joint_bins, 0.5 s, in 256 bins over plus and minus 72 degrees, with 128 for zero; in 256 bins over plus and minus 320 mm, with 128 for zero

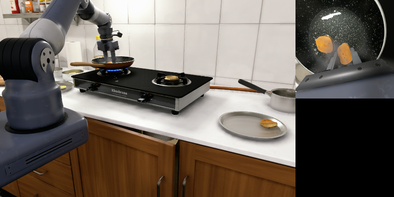R joints -28 64 36 -3 72 -156, 661 301 1018, 14 1 -99, 7 -100 0, 37. Torso joints 590. Base. Camera -238 -602 1242, 76 56 -33, 58 -81 -1

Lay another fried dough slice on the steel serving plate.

137 111 145 128 127 130 84 128 128 128 128
